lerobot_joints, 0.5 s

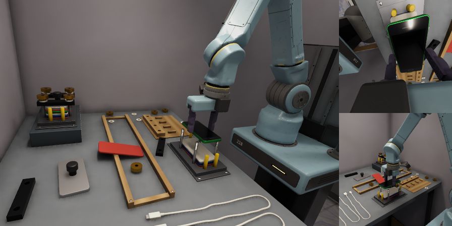R joints 11 20 22 128 -24 39 -78, 432 50 103, 0 -1 -100, 100 0 0, 57. Torso joints 516. Camera 769 461 318, -42 -84 -34, -91 41 11
{"j1.pos": 10.7, "j2.pos": 20.5, "j3.pos": 22.1, "j4.pos": 128.3, "j5.pos": -24.4, "j6.pos": 39.1, "j7.pos": -77.9, "grip.pos": 80, "t1.pos": 515.8}

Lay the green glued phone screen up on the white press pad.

{"j1.pos": 8.7, "j2.pos": 23.6, "j3.pos": 19.8, "j4.pos": 130.3, "j5.pos": -25.6, "j6.pos": 32.5, "j7.pos": -73.0, "grip.pos": 67, "t1.pos": 515.8}
